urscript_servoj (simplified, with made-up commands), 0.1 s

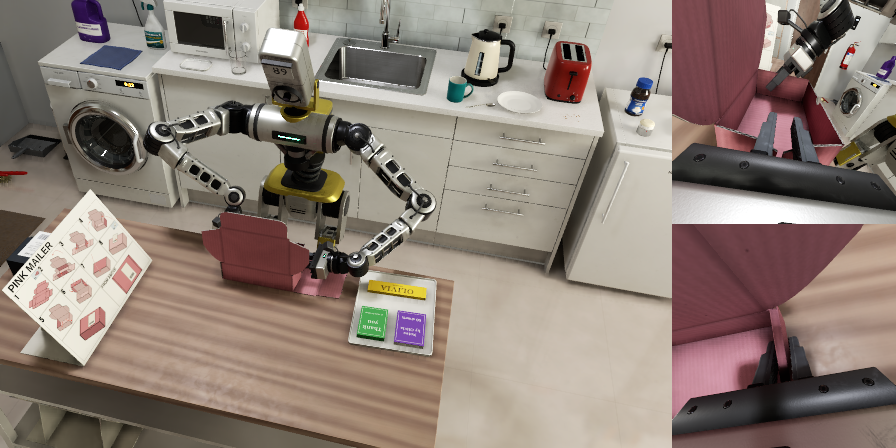R joints 103 28 -124 119 -130 63 102, 458 -93 37, 54 3 -84, 6 -100 0, 17. L joints 44 57 -67 94 -26 53 -101, 418 111 68, 1 -99 -16, -100 -1 -1, 21. Torso joints 429. Base. Camera 1682 557 1373, -73 -18 -65, -26 96 3
right: servoj([1.8002, 0.4965, -2.1568, 2.0715, -2.2703, 1.0926, 1.7804])
right: rq_move(216)
left: servoj([0.7733, 0.9922, -1.1648, 1.6376, -0.4550, 0.9317, -1.7701])
left: rq_move(206)
set_torso([0.429])
set_base([0.000, 0.000, 0.0000])

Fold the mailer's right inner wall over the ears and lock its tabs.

right: servoj([1.7990, 0.4899, -2.1519, 2.0482, -2.2580, 1.0849, 1.7637])
left: servoj([0.7634, 0.9836, -1.1724, 1.6192, -0.4609, 0.9345, -1.7794])
left: rq_move(204)
set_base([0.000, 0.000, 0.0001])
